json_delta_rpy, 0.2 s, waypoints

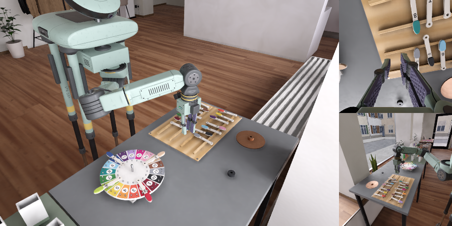R 674 60 84, 0 -1 -100, 11 99 -1, 23. Base. Camera 1204 -535 690, -61 57 -55, 68 73 -1

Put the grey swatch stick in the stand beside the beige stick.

{"arm": {"position": {"x": 0.6, "y": 44.6, "z": -15.0}, "rotation": {"roll": 0.7, "pitch": 0.0, "yaw": 7.0}}, "base": {"forward": -0.1, "left": 0.0, "turn_left": 0.0}}
